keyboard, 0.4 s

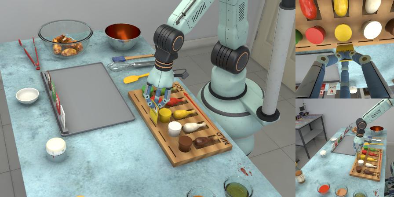R 80 766 972, -9 99 -7, -19 -8 -98, 0, tips 0 -7 146, 6 2 146, -8 5 147. Base. Camera 871, 4 61 79, 100 -7 0

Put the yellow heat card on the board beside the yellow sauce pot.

> f7
